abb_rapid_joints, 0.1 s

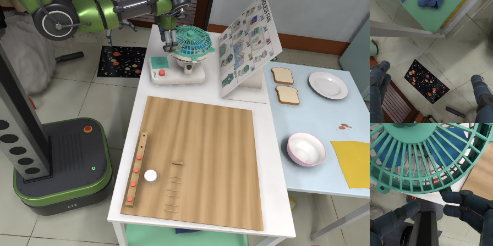R joints -9 11 86 39 -91 98, 525 -84 964, 1 -1 -100, 5 -100 1, 31, tips 0 -25 129, 12 23 129, -12 24 131. L joints 14 1 62 0 -80 1, 419 307 749, 37 11 -92, -89 -25 -39, 126, tips 0 75 145, 12 -74 147, -12 -74 147. Torso joints 806. Base. Camera 258 -885 1578, 28 55 -79, 94 -32 11
T_ROB_R: MoveAbsJ [-8.7,10.7,86.0,39.2,-91.1,98.4], vmax, fine, tool0;
T_ROB_R: g_MoveTo 31.5;
T_ROB_R: Set_thumb [0.0,-24.9,129.1];
T_ROB_R: Set_index [11.5,23.4,129.1];
T_ROB_R: Set_middle [-11.5,23.9,130.6];
T_ROB_L: MoveAbsJ [14.1,0.6,62.0,0.3,-79.9,1.4], vmax, fine, tool0;
T_ROB_L: g_MoveTo 126.1;
T_ROB_L: Set_thumb [0.0,75.1,145.5];
T_ROB_L: Set_index [11.5,-74.0,146.6];
T_ROB_L: Set_middle [-11.5,-74.0,146.6];
Set_torso [805.9];
Set_base [0.0,0.0,0.0];

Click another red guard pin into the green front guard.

T_ROB_R: MoveAbsJ [-7.9,10.1,89.7,39.8,-93.6,100.9], vmax, fine, tool0;
T_ROB_R: g_MoveTo 24.6;
T_ROB_R: Set_thumb [0.0,-20.9,129.1];
T_ROB_R: Set_index [11.5,19.4,130.1];
T_ROB_R: Set_middle [-11.5,19.9,130.6];
T_ROB_L: MoveAbsJ [14.1,0.5,62.4,0.3,-80.1,1.5], vmax, fine, tool0;
T_ROB_L: Set_index [11.5,-74.1,146.5];
T_ROB_L: Set_middle [-11.5,-74.1,146.5];
Set_base [0.0,-0.1,0.0];
